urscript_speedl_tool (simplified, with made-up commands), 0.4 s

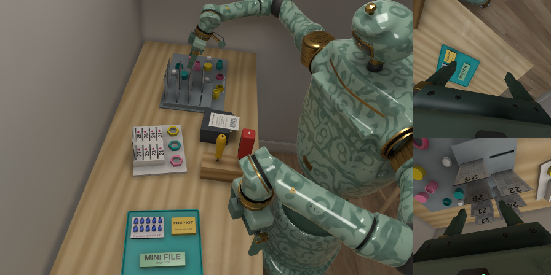R -3 782 1170, -31 95 1, -8 -1 -100, 74. L 139 677 361, 0 100 0, 30 0 -95, 110. Base. Camera 955, 6 73 68, 100 -8 0

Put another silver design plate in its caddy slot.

right: speedl(in_tool([0.007, -0.018, 0.000, 0.00, 0.00, 0.00]), a=5)
right: rq_move(84)
left: speedl(in_tool([0.000, 0.000, 0.000, 0.00, 0.00, 0.00]), a=5)
left: rq_move(0)
set_base([0.000, 0.000, 0.000])
